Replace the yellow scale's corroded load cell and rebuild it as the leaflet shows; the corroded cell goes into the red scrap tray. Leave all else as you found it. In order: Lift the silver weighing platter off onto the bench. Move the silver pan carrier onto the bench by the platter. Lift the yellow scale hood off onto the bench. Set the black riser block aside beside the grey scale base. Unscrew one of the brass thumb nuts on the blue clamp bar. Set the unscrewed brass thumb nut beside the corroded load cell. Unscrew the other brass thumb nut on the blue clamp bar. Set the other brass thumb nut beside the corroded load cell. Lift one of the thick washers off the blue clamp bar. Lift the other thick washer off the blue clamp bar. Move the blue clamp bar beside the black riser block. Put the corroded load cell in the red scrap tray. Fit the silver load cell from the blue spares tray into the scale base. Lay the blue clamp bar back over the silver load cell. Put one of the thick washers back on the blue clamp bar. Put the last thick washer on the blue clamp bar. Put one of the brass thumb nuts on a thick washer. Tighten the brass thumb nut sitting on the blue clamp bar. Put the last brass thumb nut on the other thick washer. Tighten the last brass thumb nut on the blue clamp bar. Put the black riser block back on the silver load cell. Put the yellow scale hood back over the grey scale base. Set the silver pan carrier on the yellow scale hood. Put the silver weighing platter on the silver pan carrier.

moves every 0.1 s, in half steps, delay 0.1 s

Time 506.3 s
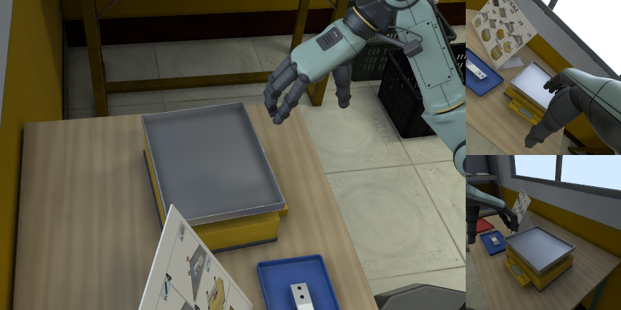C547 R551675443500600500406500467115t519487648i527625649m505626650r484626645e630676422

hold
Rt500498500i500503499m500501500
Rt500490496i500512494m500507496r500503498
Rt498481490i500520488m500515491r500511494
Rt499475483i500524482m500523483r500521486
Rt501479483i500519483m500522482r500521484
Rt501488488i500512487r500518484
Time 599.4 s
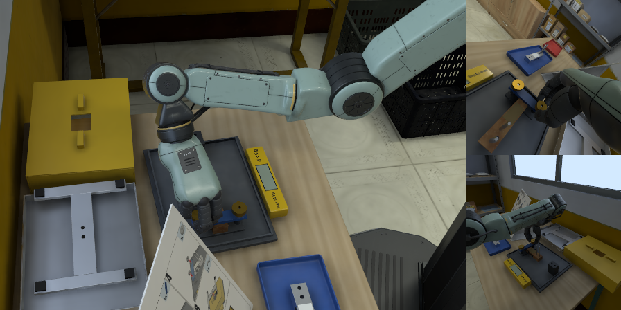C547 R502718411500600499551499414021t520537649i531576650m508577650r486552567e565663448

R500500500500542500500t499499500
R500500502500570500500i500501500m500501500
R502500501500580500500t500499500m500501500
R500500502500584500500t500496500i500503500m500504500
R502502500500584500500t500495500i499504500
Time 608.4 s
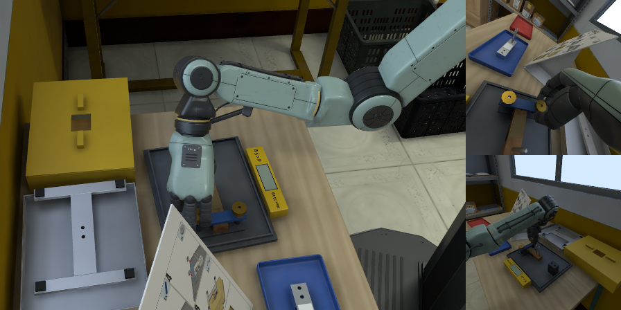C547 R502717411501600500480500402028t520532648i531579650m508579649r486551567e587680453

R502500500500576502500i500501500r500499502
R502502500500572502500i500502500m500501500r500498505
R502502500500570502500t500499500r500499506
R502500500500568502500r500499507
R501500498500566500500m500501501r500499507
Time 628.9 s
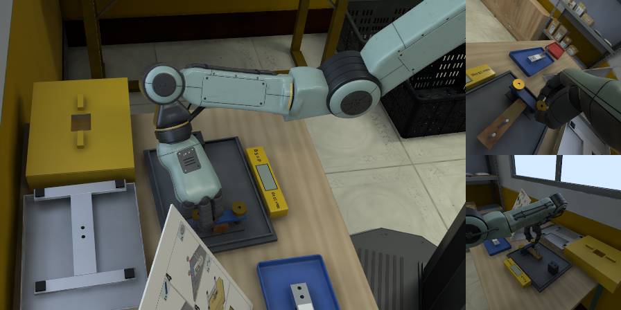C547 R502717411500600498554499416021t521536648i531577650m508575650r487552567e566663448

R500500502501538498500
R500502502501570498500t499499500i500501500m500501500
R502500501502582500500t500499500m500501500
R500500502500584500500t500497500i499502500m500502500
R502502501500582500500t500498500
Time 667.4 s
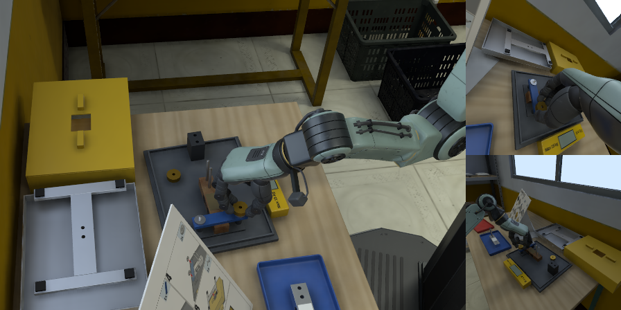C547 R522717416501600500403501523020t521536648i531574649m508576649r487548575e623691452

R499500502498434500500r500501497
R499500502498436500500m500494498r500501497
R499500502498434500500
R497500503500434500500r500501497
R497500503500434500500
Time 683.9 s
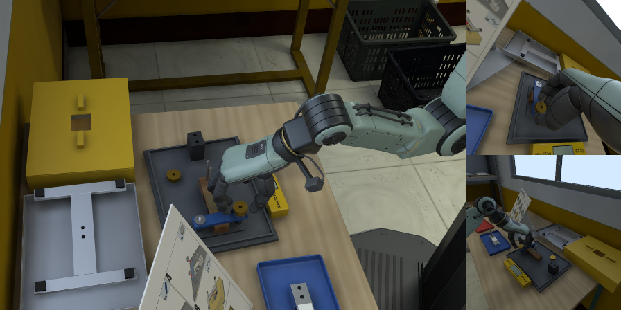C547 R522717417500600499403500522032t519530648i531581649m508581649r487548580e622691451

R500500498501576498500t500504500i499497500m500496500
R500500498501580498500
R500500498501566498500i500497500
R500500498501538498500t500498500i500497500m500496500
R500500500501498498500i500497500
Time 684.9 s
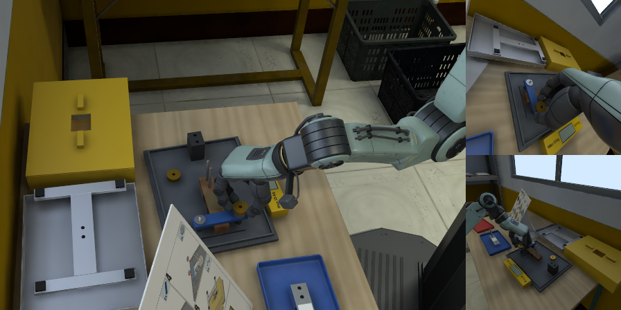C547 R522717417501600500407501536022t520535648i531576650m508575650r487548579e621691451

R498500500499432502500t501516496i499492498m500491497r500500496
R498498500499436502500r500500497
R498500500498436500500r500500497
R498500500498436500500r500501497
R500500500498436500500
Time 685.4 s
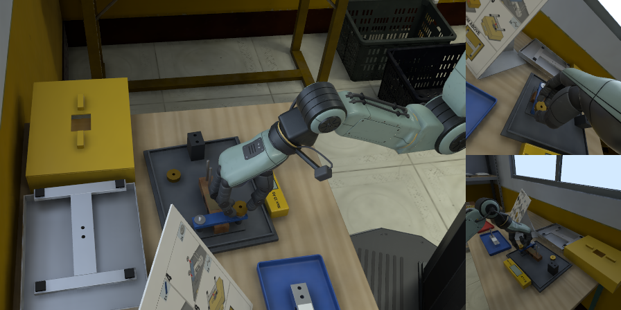C547 R522717417500600500404500472020t520535648i531574649m508574649r487548573e624691455

R500500500500434500500r500501497
R498500500500432500500
R498500500500430500500t500516495r500501497
R498500500500428498500
R498500500500422498500
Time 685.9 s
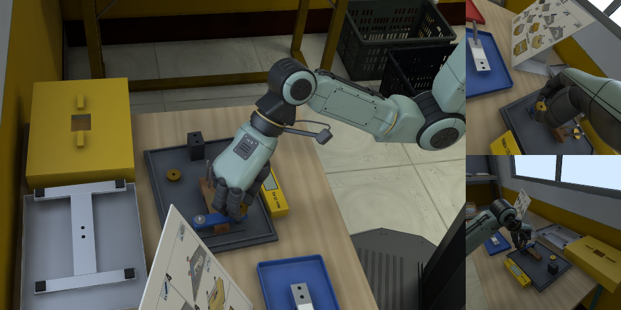C547 R522717417500600500441500419019t520535648i531575650m508574649r487550569e613690456

R498500500500418498500r499501499
R498500500500414498500
R498500500500410500500t500514496i499494498m499493497
R498500500500432500500t500506499i499497499m500497499
R498500500501466498500t500499500i500499500m501500500r501499500
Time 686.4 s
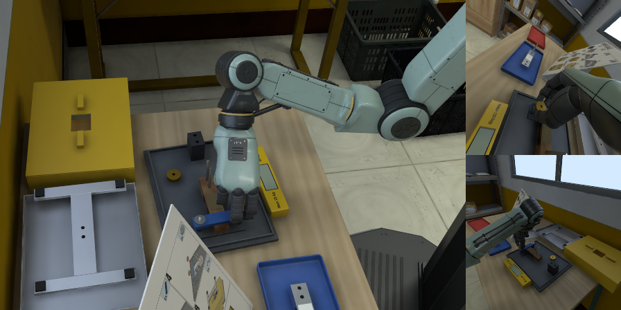C547 R521717416499600499517499401019t521536648i531575650m508574649r486551567e593682454

R498500500501516498500i499500500m500501500
R500500502501566498500t499499500i500500499m500501500
R500500502502588500500t499499500i500500499m500501500
R502500501500588500500t500498500i500501500m500502500
R502502500500584500500t500496500i500503500m500504500
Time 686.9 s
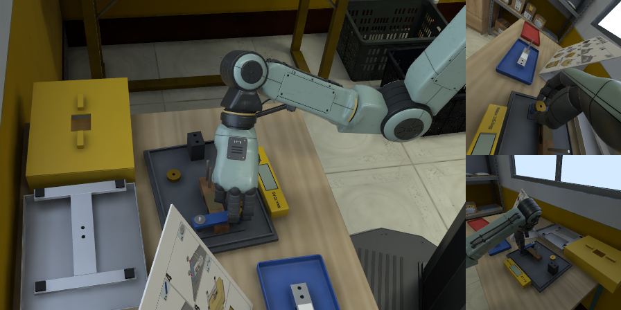C547 R521717417500600500476500403024t520533649i532577649m508575650r487550567e606688456

R502502500500578500500t500496500
R502502500500574500500t500498500i500503500m500503500r500500502
R502502500502570500500t500501500m500503500r500499506
R502500500502566501500t499501500i499501500r500499508
R502500500502566501500r500499507
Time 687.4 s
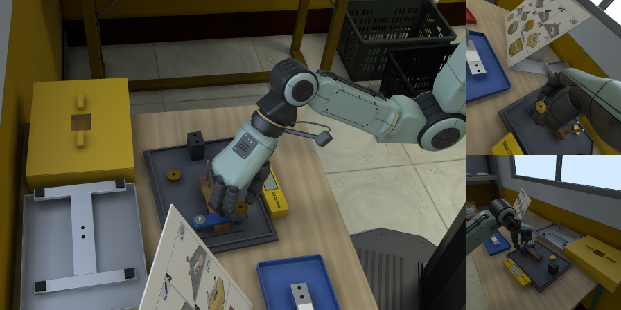C547 R521717417501600499418500443031t520530648i531581650m508581650r487550571e622691455

R502502500502566500500r500499506
R501502498500564500500
R501502498502564501500r500500503
R502500500502566500500
R502500500502568500500
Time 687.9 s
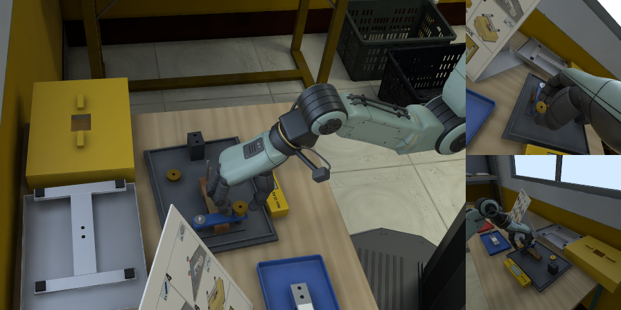C547 R522717416500600499400500503032t519530649i530581650m508581650r487549579e624691453

R500502498502570500500
R500500498502574500500t500503500i500498500m500497500
R500500498501578498500t500505500i500496500m500495500
R500500498501576498500m500495500
R500500498501554498500t500504500i500496500m500495500
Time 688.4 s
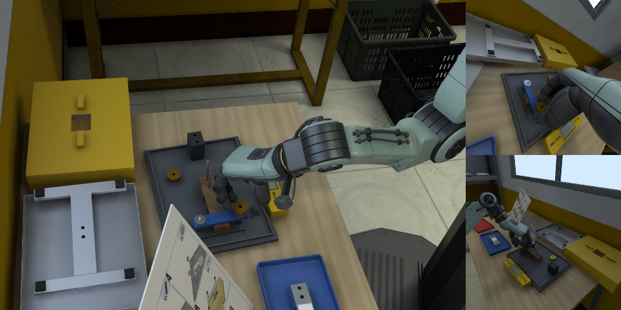C547 R522717416500600499426501567026t519533649i530579650m508578650r487549580e613688443

R500500498501526498500t500499500i500496500
R500500500501510498500t501500500i500499501m500499500
Rt501507498i500499499m500496498r500500499
R502500500t502515496i499497498m500494497r500500496
Rt502514497
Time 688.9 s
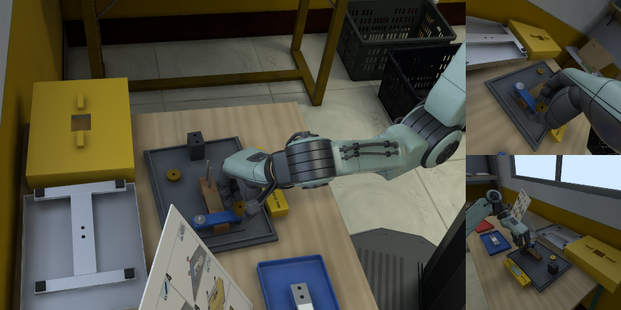C547 R522717416500600499441501580023t519534648i531576650m508576650r487549579e610687441

Ri499496499r500500496
Rm499494498r500500497
R500498500500480500500t501511497r500500497
R500500502500446500500r500500497
R500500502500424502500r500501497
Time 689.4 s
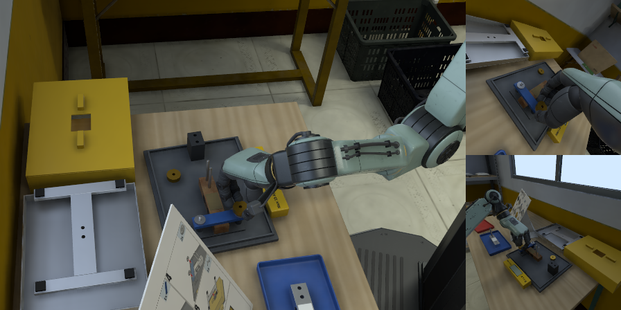C547 R522717416501600500431501572021t520536648i530576649m508576650r487549573e614689444

R500498502499422502500t500512497i500495499m500494498r500501497
R499500502498426500500t499514496i500494498m500493497r500501497
R499500502498430500500t499516496i499493498m500492497r500501497
R499498502499432502500t499516495
R499498502499436502500r499502499
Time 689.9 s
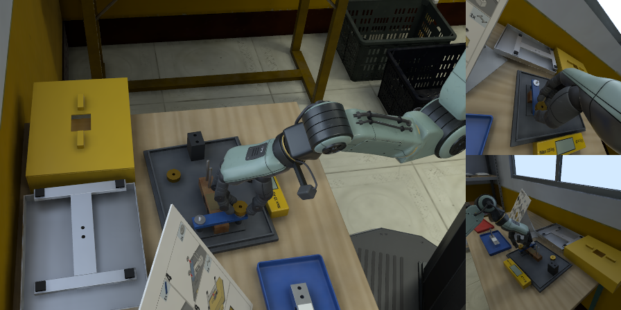C547 R522717416501600500400501509020t521536648i531575649m508575649r487550568e624691453

R499500502499436502500
R497500503498436500500
R497500503500436500500
R496500501500434500500t497516495
R496500501498432500500
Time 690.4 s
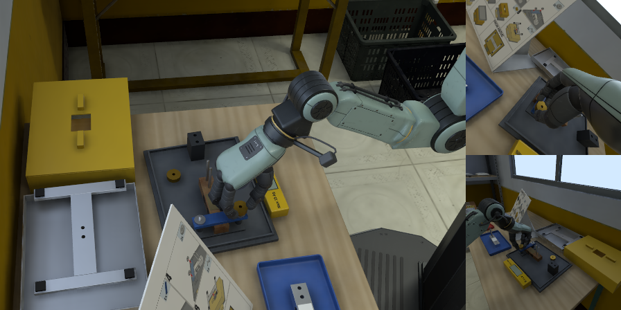C547 R522717416500600501414500449019t521536648i531575649m508575649r486552568e622691455

R497500503498430500500
R494500501500426498500
R494500501500422498500
R494500501500418498500
R494500501500414498500
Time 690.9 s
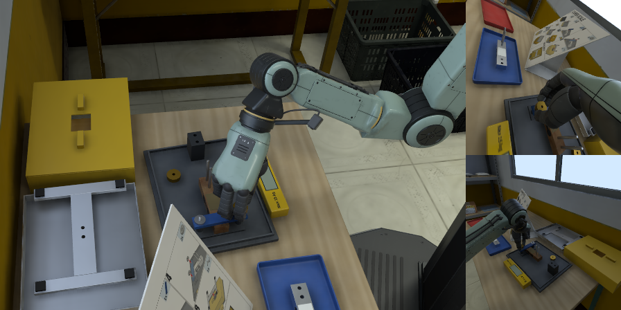C547 R522717417500600500468500405019t521536648i531576649m508575650r486552568e605687456

R494500499500410500500t496514496m500494497
R494498499500432500500t498506499i500497500m500497499
R496498499500466498500t500499500i499500500m500500501
R496498499500516498500i500500499m500501500
R498500500500564498500t500499500i500500499
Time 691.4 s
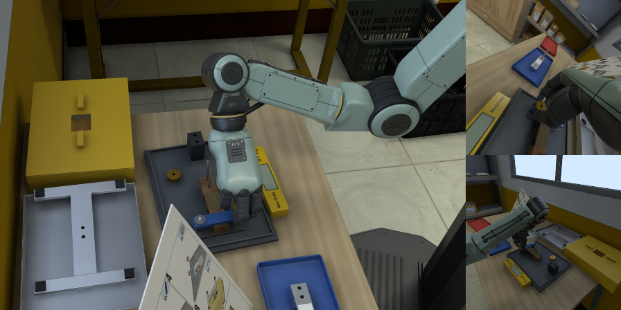C547 R521717416500600500523500403022t521535648i531577650m508575650r486552568e593683454

R500500502500586498500i500500499m500502500
R502500501500588500500t500499500i500501500m500503500
R504500499500584500500t501497499i499503500m500503500
R504500499500578500500
R502500500500574502500m500502500r500500501
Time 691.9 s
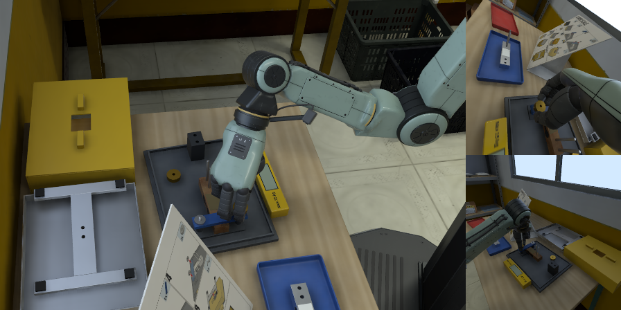C547 R521717417501600499448500415027t521532648i531580649m508578650r486552568e614690456

R502502500500572502500t499500500m500503500r500498505
R502502500500568500500t499500501i501500501r500499506
R500500498502566500500i501501501r500499506
R500500498502564500500t499499501r501499506
R501502498500564500500r501498505
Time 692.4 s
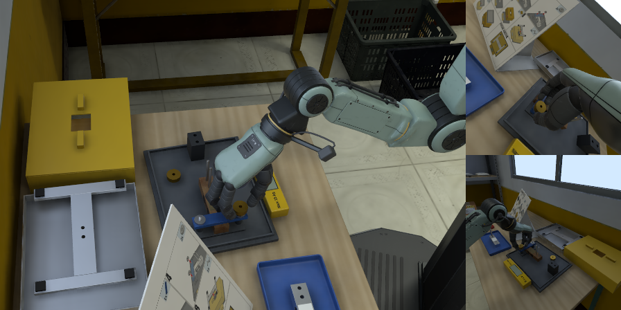C547 R521716417501600499406500466031t520531648i531581650m508581650r486551575e624691455

R502502500500564502500r500498504
R502500500502566500500r500499502
R501500498502568500500
R500500498502570500500m501500500
R500500498502574500500t500504500i500496500m501497500
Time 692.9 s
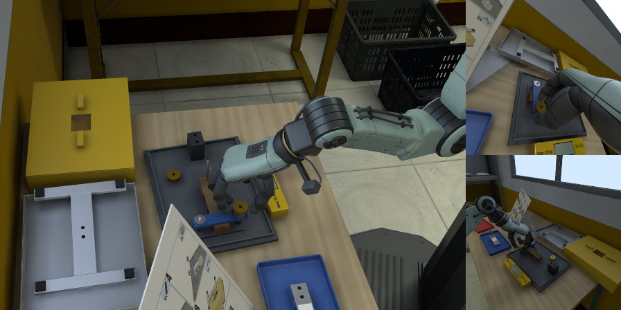C547 R522717417500600499404500529032t520530649i531581650m508581650r487548579e621691450

R500502498501578498500t500506500i500495500m500495500
R500500498501578498500i500494500
R500498498501554498500t499500500i500495500m500495500
Rt501503499i499499500m500500499
R500500500501474498500t502510497i499497498m500497498r500500498
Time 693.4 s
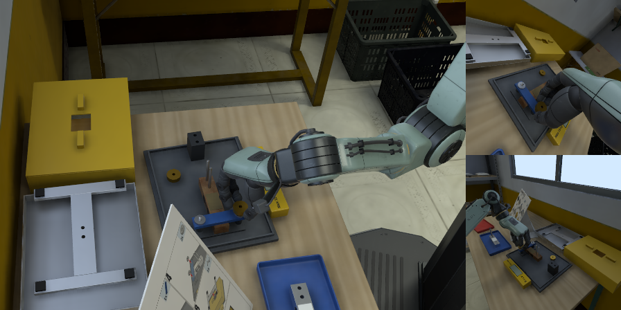C547 R522717416500600499438500578024t519533649i531575650m508576650r487548579e611688441

R500502502500434500500t502517496i499495498m500495498r500500496
R500500502500422500500t501514496
R500498502500424500500t500515496i499494499r500500496
R499500502498426500500t499516495i499492497m500494497r500500497
R499500502498430500500r500500497
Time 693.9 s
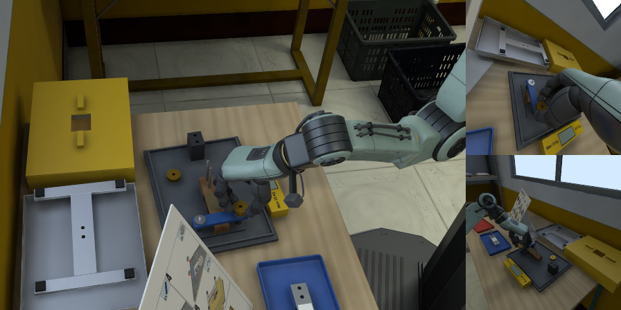C547 R522717416501600500404501529021t521536648i531575650m508576649r487549574e622691451

R499500502499434502500i499493498r500501497
R499500502499434502500m500495498r500501497
R499498502498434500500
R497500503498436500500t498516495r500501497
R497500503498436500500
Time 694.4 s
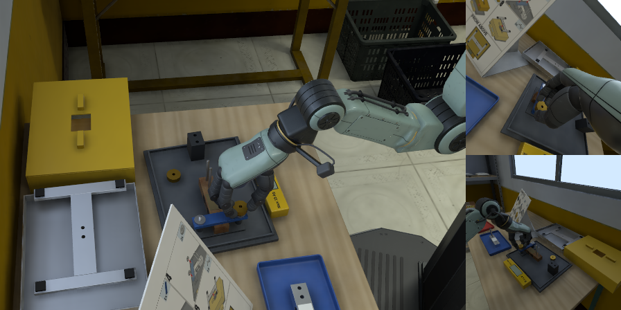C547 R522717416501600500406501466020t521536648i531575650m508575649r487550570e624691455

R497500503500432500500
R496500501500430500500r500502499
R494500501498428500500
R494500501498424500500
R494500501500418500500
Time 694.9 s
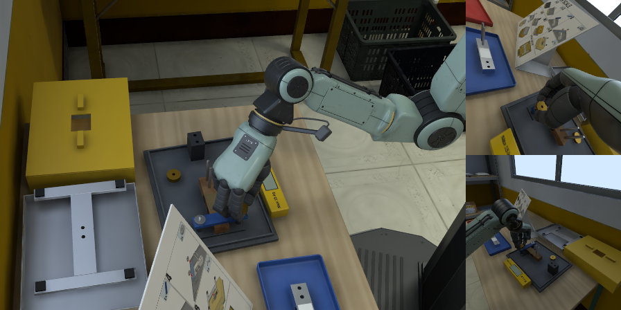C547 R522717417500600500447500415020t521536648i531575650m508575648r487552568e612689456

R494500501500414500500
R494500499500410498500t497515496
R494498499500418498500t498510498i499496499m500496499
R494498499500448498500t499502500i500499500m500499500
R496500499500476500500t500499500i500500499m500501500
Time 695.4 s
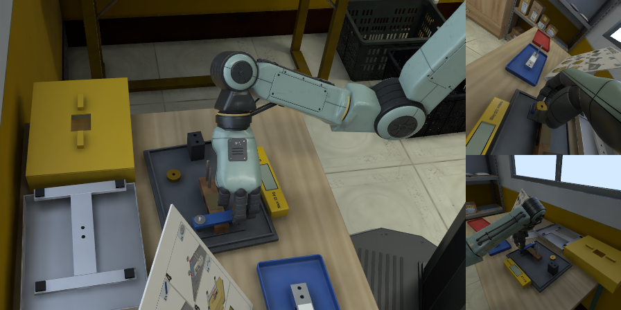C547 R522717417500600500521500402020t521536648i531576650m508576649r487552568e592682454

R498500500500492500500i500500499
R498500500t500499500m500501500
Rt500499500i499500500m500502500
Rt500497500i499502501m500504500
Rm500503500
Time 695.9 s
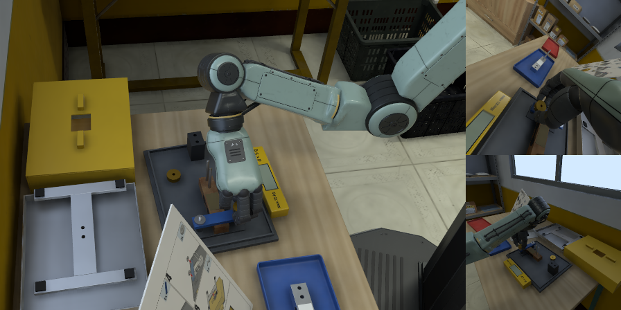C547 R521717417500600500527500404025t521534649i532578650m508578649r487552568e590681454

Ri500502500m500501500
hold
Ri500500499
Ri500501500r500499502
Rt499499500m500501501r500497507
Rr500498506
Rm500502501r500499506
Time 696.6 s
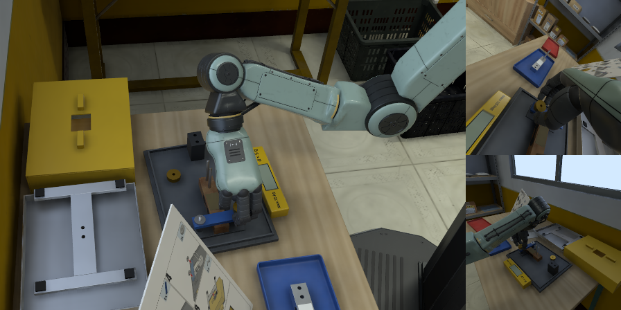C547 R521717417500600500527500404030t521531648i531581650m508580649r487550572e590681454

Rr500499505
Rr500499505
hold
R502502500
hold
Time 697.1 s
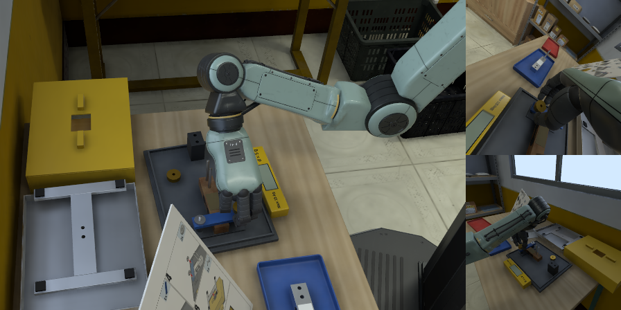C547 R521717417500600500527500404031t520531648i531581650m508582650r487549579e590681454

R500500500
hold
hold
R504498499500498500500r500500501
R508498500500506500500
R506500501500544500500
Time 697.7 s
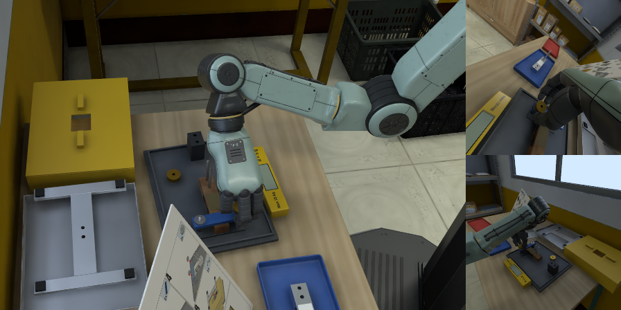C547 R522717416500600500525500403031t520531648i531581650m508582650r487549580e592682454

R502500500500580500500
R502498501500590500500
R502498501500588500500
R502500500500584502500
R500500498500578502500
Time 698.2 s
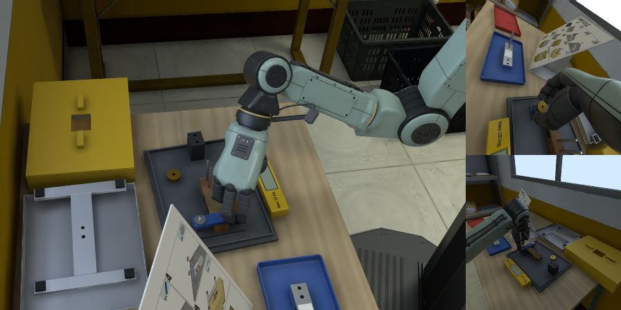C547 R523717417501600500449501414031t520531648i531581650m508582650r487549580e613690456

R500500500500572502500
R502500500500568502500
R502500500500566502500
R500500500500566502500
R500500498500564502500
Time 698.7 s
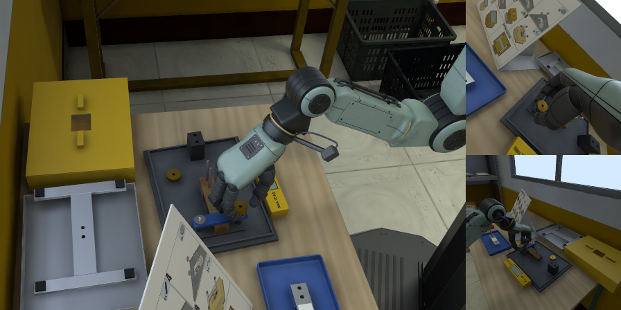C547 R523717417501600500407500464031t520531648i531581650m508582650r487549580e625692455

R500500498500564500500
R500500498500566500500
R500500498502566500500
R500500498502568500500
R500500498502572500500t499501500i500499500m500498500
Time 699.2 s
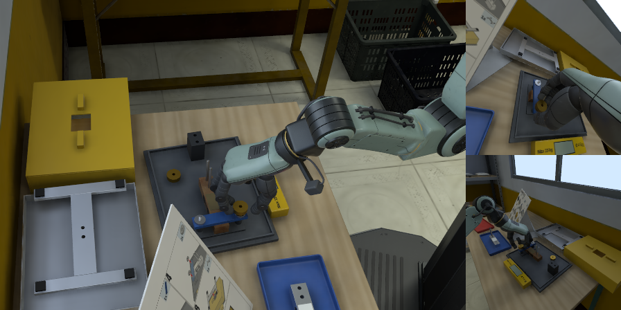C547 R523717416500600499404501528031t520531648i531581650m508582650r487549580e623691451

R500500498502576500500t499504500i500495500m500495500
R500500498502580500500m500495500
R500500498501566498500t500504500i499500500m500495500
R502500500501538498500t500504501m500499500
R502498500501498498500t500503500m500500499
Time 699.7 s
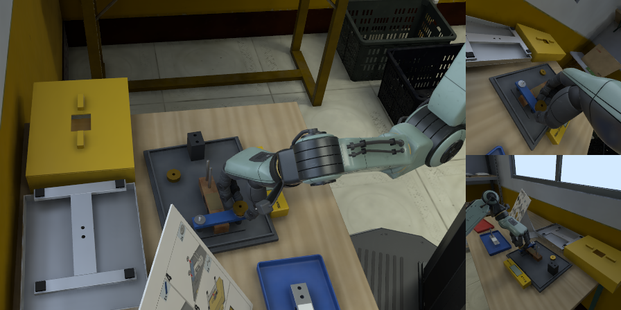C547 R523717416500600499438500578024t519535649i531580650m508578651r487549580e612688442

R502498500500452498500t500502499i500497499m500497498
R500500502500424500500t501507497i500493498m499493497r500500497
R500500502500420502500t501513496i499489498m499490497r500500496
R500500500498424500500t501515496i499490498
R501498498498426500500r500500497
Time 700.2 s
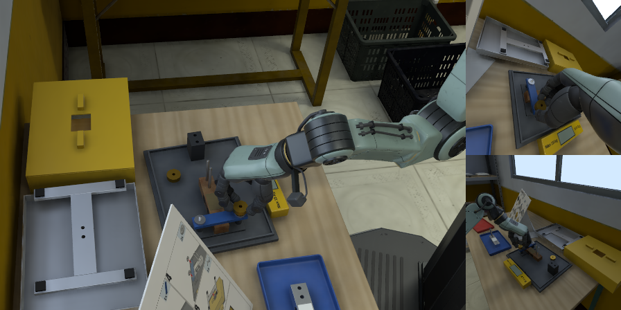C547 R523717417501600500404501528020t520538648i531578650m508575649r487549576e622691451

R501500498499430502500r500500497
R501500498499432502500r500500497
R501500498498434500500r500500497
R501500498498434500500t503514496r500501497
R501500498498432500500
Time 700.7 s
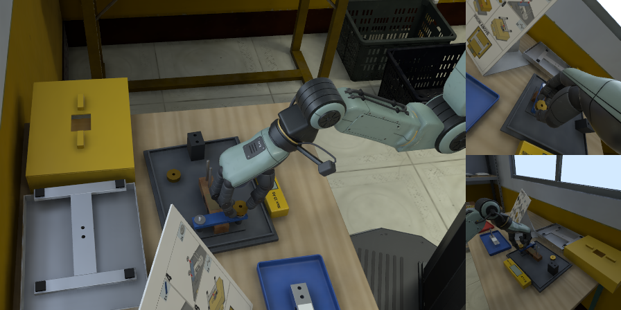C547 R522717417500600500407500464019t519538648i531578650m507576650r487549572e625692455

R501500498500432500500r500501497
R501500498500432498500
R501500498498430499500i498491497r500501497
R501500498498428499500
R501500498500446498500
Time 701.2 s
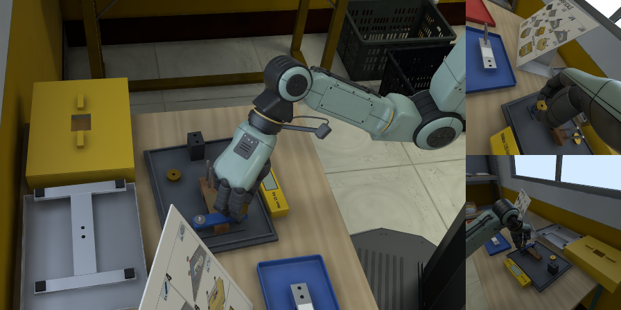C547 R522717417500600500449500414019t518538648i530578650m507575649r487551568e613690456

R503500497500472498500
R503496497500488500500
R503490497
hold
hold
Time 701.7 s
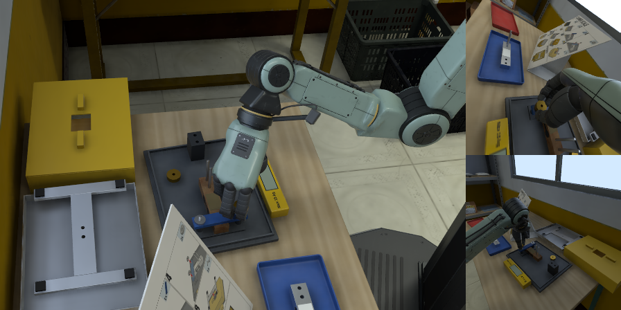C547 R522716417500600500461500408019t519538648i530578650m507575649r487551568e609689456

hold
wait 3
R503478497
R502462500
R500460508500506498500t502512496i499493498m500495498r500501500
R496466519500512498500t501510497i499494499m501496499
